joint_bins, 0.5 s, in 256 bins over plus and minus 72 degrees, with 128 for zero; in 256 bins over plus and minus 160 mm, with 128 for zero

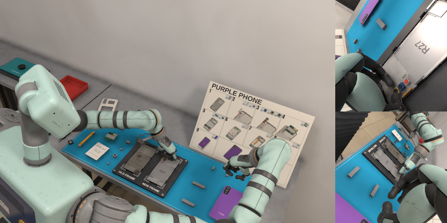R joints 54 60 -13 73 155 -140 -21, 509 -360 169, 0 0 -100, -13 99 0, 1, tips 15 29 91, 15 50 92, 6 36 62. L joints 65 17 -48 77 81 -81 2, 532 -57 14, 9 13 -99, -22 97 10, 5, tips 15 -25 91, 15 -50 92, 6 -37 56. Torso joints 222. Base. Camera -193 -598 1053, 60 46 -66, 63 -77 4

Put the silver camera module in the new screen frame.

128 128 128 128 128 128 128 4 128 128 128 128 128 128 128 128 128 129 128 128 129 129 127 129 17 128 127 128 128 128 128 128 128 131 128 128 128 128
